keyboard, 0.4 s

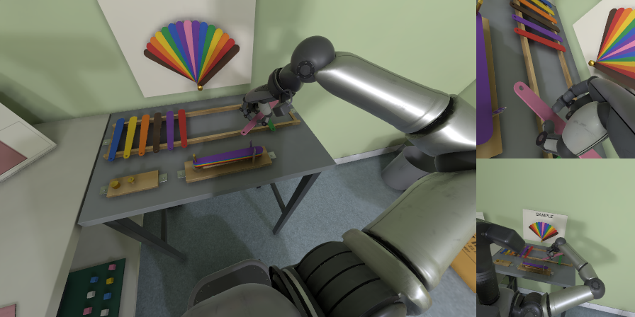R 43 305 362, 1 100 1, -80 0 60, 8, tips 14 24 91, 15 52 92, 6 38 53, -8 35 48. Base. Camera 389, 0 79 61, 100 0 0

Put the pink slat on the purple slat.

> a61 r5 s54 e24 x8 ring 0 1 -1
